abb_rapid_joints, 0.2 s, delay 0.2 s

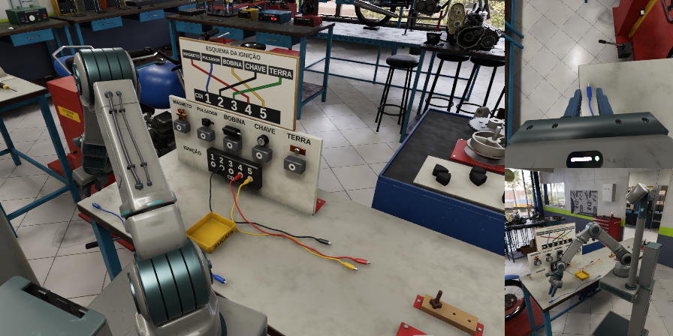R joints -51 42 8 99 21 14 -42, 373 549 73, 9 46 -88, 98 -19 0, 27. Torso joints 591. Base. Camera -230 -280 714, 77 35 -54, 41 -91 -1
MoveAbsJ [-51.0,42.4,7.9,98.6,20.9,14.4,-42.5], vmax, fine, tool0;
g_MoveTo 27.1;
Set_torso [591.1];
Set_base [0.0,0.0,0.0];

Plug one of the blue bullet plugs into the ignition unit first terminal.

MoveAbsJ [-50.7,44.0,8.5,98.3,20.9,13.0,-42.8], vmax, fine, tool0;
Set_base [0.1,0.0,0.0];
